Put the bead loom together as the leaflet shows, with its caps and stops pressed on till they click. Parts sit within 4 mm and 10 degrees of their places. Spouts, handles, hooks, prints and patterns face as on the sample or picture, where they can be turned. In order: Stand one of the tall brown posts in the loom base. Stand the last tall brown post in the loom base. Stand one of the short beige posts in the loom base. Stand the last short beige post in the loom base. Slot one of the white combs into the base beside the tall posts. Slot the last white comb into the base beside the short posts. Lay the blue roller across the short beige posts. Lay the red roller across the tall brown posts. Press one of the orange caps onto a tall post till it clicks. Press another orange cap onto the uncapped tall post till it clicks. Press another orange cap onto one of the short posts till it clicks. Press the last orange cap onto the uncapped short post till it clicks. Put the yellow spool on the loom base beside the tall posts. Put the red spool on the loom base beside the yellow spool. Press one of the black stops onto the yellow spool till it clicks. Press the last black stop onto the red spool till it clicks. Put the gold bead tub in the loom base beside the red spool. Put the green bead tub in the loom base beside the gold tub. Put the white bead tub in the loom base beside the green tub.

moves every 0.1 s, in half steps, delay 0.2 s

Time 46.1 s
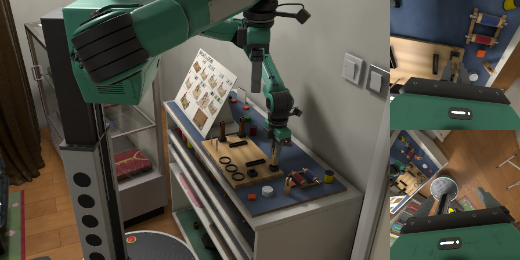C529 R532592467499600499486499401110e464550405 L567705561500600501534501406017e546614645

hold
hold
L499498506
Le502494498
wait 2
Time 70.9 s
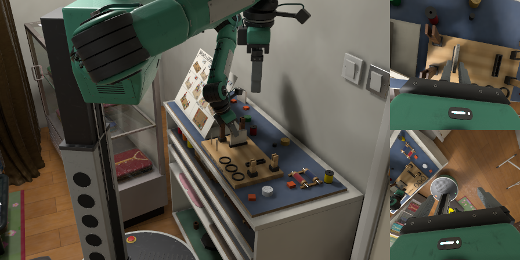C529 R532592467499600499486499401110e464550405 L534705605539591513534499406018e530611677

L526436517502500502540
L543430528502498504527
L556428540e473430546
L561434550500500504500
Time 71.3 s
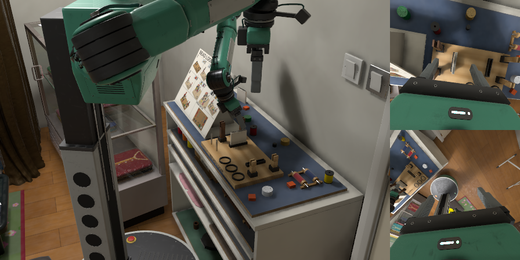C529 R532592467499600499486499401110e464550405 L539692608537592514534501406087e529602682

L562442562499500506500
L559452574499500506500
L550464585500500504500
L541476593500500504500e433478550
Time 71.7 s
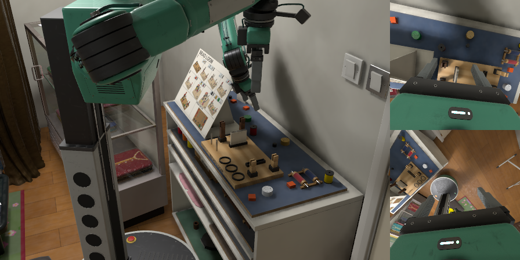C529 R532592467499600499486499401110e464550405 L553679620534593514534502406086e520589694

L530486599500498504500e431484545
L522494605500496504500
L514500606498494504500
L508504605496492504500
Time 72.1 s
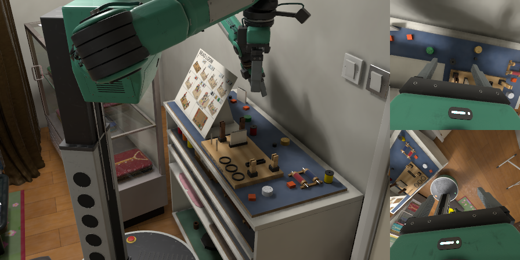C529 R532592467499600499486499401110e464549405 L561674638531594514535502406086e504584705

L499506606496492504500
L493508608498490502500
L491510608498488502500
L489512605496488502500
